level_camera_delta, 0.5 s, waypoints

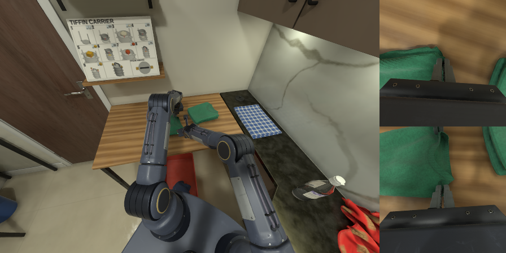R -53 700 571, -30 73 61, 92 5 39, 5. L -120 700 729, -15 97 21, 92 5 39, 3. Base. Head 29 49. Camera 719, 0 75 66, 100 0 0

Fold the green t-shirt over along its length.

R497503498499500500502 L497503499500500499502 B500500500 E501500
